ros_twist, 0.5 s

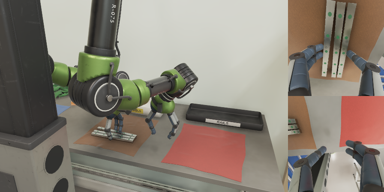R 299 -266 101, 0 0 -100, -2 -100 0, 49, tips 0 -34 146, 12 33 147, -12 32 147. L 362 -31 20, 1 0 -100, -100 1 -1, 59, tips 0 36 145, 12 -39 147, -12 -41 147. Base. Camera -478 -460 566, 88 30 -37, 32 -95 0

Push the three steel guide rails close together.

right_twist: {linear: {x: 0.000, y: 0.000, z: 0.000}, angular: {x: 0.00, y: 0.00, z: 0.00}}
right_gripper: {position: 0.050}
right_thumb: {thumb_x: 0.000, thumb_y: 0.000, thumb_z: 0.000}
right_index: {index_x: 0.000, index_y: 0.000, index_z: 0.000}
right_middle: {middle_x: 0.000, middle_y: 0.000, middle_z: 0.000}
left_twist: {linear: {x: 0.000, y: 0.000, z: 0.000}, angular: {x: 0.00, y: 0.00, z: 0.00}}
left_gripper: {position: 0.068}
left_thumb: {thumb_x: 0.000, thumb_y: 0.019, thumb_z: 0.002}
left_index: {index_x: 0.000, index_y: -0.006, index_z: 0.000}
left_middle: {middle_x: 0.000, middle_y: -0.002, middle_z: 0.000}
cmd_vel: {linear: {x: 0.000, y: 0.000}, angular: {z: 0.000}}
